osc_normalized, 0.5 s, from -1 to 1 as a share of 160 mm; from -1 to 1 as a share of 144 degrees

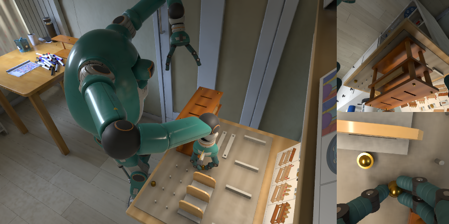R 405 -362 24, -1 1 -100, -95 30 1, 9, tips 0 -13 145, 12 13 146, -12 13 146. L 328 34 249, 12 -48 -87, 98 20 3, 126, tips 0 75 145, 12 -74 147, -12 -74 147. Base. Camera 323 -867 753, -6 75 -66, 100 4 -5

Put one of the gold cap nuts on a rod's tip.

[0.079, -0.226, 0.324, 0.000, 0.000, 0.143, 1.00, 0.000, 0.000, 0.000, 0.000, -0.012, -0.001, 0.000, -0.010, -0.001, 0.000, 0.000, 0.000, 0.000, 0.000, 0.000, -1.00, 0.000, 0.000, 0.000, 0.000, 0.000, 0.000, 0.000, 0.000, 0.000, 0.000, 0.000, 0.000]
